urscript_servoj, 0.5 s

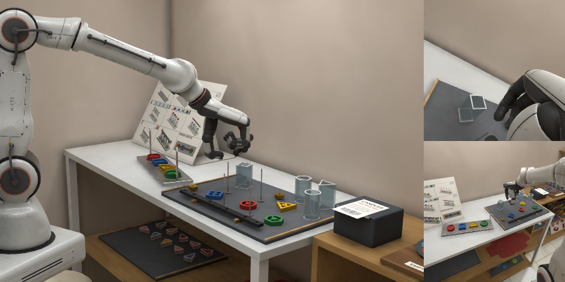R joints 43 -2 115 1 30 -19, 504 -363 914, 7 -5 -100, 79 -61 9, 15, tips 24 41 155, 24 92 156, 9 62 105, -14 57 94, -30 55 84. Torso joints 340. Base. Camera -880 -1125 1350, 84 49 -24, 51 -86 0
servoj([0.7478, -0.0376, 2.0043, 0.0102, 0.5199, -0.3329])
rq_move(227)
set_thumb([0.024, 0.041, 0.155])
set_index([0.024, 0.092, 0.156])
set_middle([0.009, 0.062, 0.105])
set_ring([-0.014, 0.057, 0.094])
set_little([-0.030, 0.055, 0.084])
set_torso([0.340])
set_base([0.000, 0.000, 0.0000])

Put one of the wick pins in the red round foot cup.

servoj([0.7466, -0.0072, 2.0529, 0.0605, 0.4288, -0.3369])
rq_move(247)
set_thumb([0.024, 0.047, 0.155])
set_index([0.025, 0.082, 0.157])
set_middle([0.009, 0.063, 0.105])
set_ring([-0.015, 0.057, 0.093])
set_little([-0.030, 0.056, 0.084])
set_base([0.000, 0.000, -0.0001])
